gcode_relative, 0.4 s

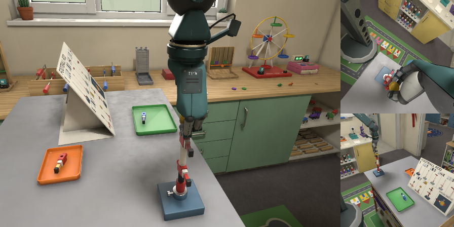R 208 526 1052, 58 -17 -80, -77 22 -60, 23, tips 15 26 124, 24 63 125, 6 64 125. Base. Camera -160 721 1282, 81 -35 -47, -37 -93 4

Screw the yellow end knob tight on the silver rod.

G91 G1 X1.8 Y2.5 Z-0.3 A0.1 B0.1 C-49.1 S8.3
